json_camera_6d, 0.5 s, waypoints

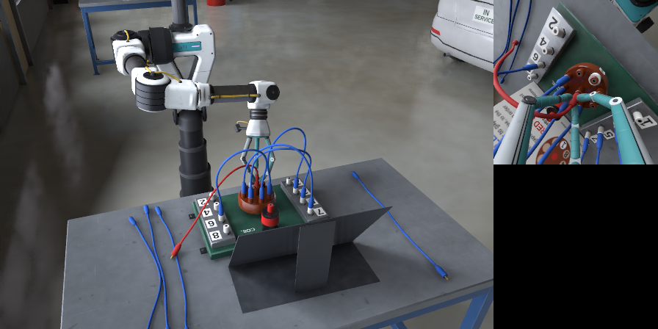R 36 49 1383, -2 99 16, 84 -7 54, 10, tips 0 -14 198, 8 4 198, -11 5 198. Base. Camera 935, -1 -84 -54
{"arm": {"position": [0.036, 0.049, 1.383], "rotation": [-0.543, -0.142, 0.828, 0.839, -0.073, 0.538], "gripper": 0.010, "thumb": [0.000, -0.014, 0.198], "index": [0.008, 0.004, 0.198], "middle": [-0.011, 0.005, 0.198]}, "base": [0.000, 0.000, 0.000]}

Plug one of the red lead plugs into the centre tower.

{"arm": {"position": [0.036, 0.066, 1.394], "rotation": [-0.543, -0.143, 0.827, 0.839, -0.073, 0.538], "gripper": 0.032, "thumb": [-0.001, 0.015, 0.185], "index": [-0.023, -0.014, 0.180], "middle": [0.023, -0.014, 0.180]}, "base": [0.000, 0.000, 0.000]}
